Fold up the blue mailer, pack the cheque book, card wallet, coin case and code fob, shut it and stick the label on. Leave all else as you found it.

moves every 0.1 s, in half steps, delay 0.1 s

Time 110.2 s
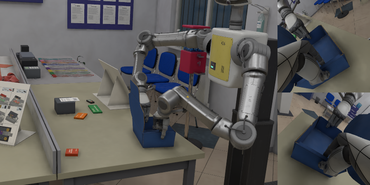C514 R519647696505600493516492402000t517542632i518560635m507549567r488546560e518549793 L537647640500600500521500402001t517462633i517437634m507452572r489455564e615620582

Rt506537479 Lt503475490i503518492
Rt506537479 Lt503475489i504520491
Rt506537479 Lt503474489m500500499r500499500
Rt506537479 Lt503473488i504521491r500499499
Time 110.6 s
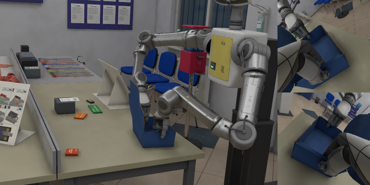C514 R519647696505600493516492402000t517542632i518560634m507549567r488546560e518549793 L537647640500600500520500402000t517461633i518438634m507452572r489455564e615620582

Rt506537479 Lt503473487
Rt506537479 Lt504472487i502522489
Rt506537479 Lt504471487i500522489
Rt506537479 Lt504470486i501521489m500500499
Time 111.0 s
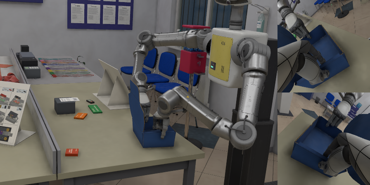C514 R519647696505600493516492402000t517542632i518560634m507549567r488546560e518549793 L537647640500600500521500402000t517460632i518441633m507452571r489454563e615620582

Rt506537479 Lt504469485r500500499
Rt506537479 Lt505468484i504521489
Rt506537479 Lt505467483i505522489
R508506498496500499500t506537479 L499498503507500502500t505466482i505523488m500499499
R511506501487500500500t506537479 L501498502513500502500t505466482i504524487
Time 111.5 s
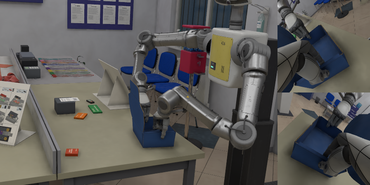C514 R519647696505600492516492402000t517542632i518560634m507549567r488546560e518549793 L537647640500600500520500402000t517460632i518441633m507452570r489454562e615620582

R516506505480498498500t506537479 L501496502520500504500t505465481i505525486r500499499
R521506508473498496500t506538479 L500496500527500506500t506464480i506526486m500500499
R521506506470498497500t506537479 L502498499530500507500t506464480i505527485
R521506506468498498500t506537479 L502500499530500507500t506463479i505528484
